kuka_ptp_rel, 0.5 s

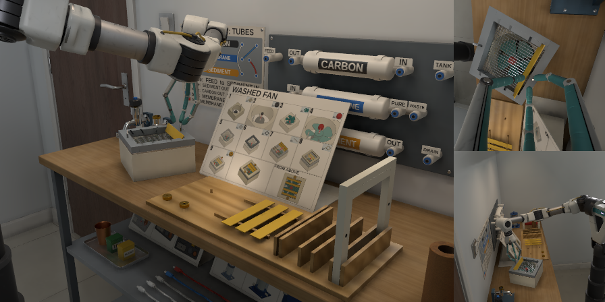R joints 65 39 -56 65 -104 103 -116, 598 -240 152, -15 15 -98, 71 -67 -21, 24, tips 0 -18 200, 16 10 200, -17 9 200. Torso joints 479. Base. Camera -600 -951 513, 86 39 -32, 41 -91 -1

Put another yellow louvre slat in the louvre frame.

PTP_REL {A1 -2.48, A2 11.36, A3 1.55, A4 18.26, A5 -0.43, A6 0.94, A7 16.77}
GRIP(47.7)
SET_thumb({thumb_x 0.0, thumb_y -12.5, thumb_z -0.2})
SET_index({index_x 10.5, index_y 5.4, index_z 0.1})
SET_middle({middle_x -9.9, middle_y 5.8, middle_z 0.0})
